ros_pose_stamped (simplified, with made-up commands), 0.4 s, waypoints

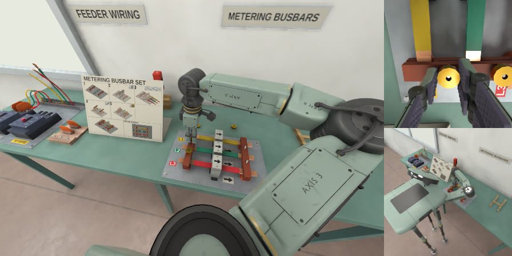R 601 93 80, 0 0 -100, -100 0 0, 26. Base. Head 12 45. Camera 236 17 503, 69 15 -71, 21 -98 0
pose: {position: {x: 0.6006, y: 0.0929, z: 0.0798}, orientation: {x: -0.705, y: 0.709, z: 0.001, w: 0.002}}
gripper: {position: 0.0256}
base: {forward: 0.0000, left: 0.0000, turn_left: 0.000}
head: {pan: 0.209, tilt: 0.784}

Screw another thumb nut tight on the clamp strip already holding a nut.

gripper: {position: 0.0406}
